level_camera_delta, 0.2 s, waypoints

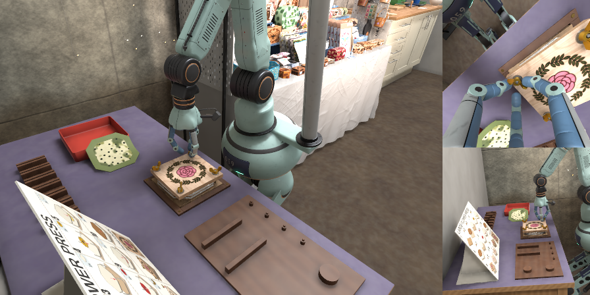R -98 494 745, 0 100 0, -45 0 -89, 22, tips 0 -17 146, 20 8 148, -15 9 146. Base. Camera 560, 1 54 84, 100 -1 0

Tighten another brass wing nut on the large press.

R503501501500518500498t500498501i492501498m499500500 B500500500
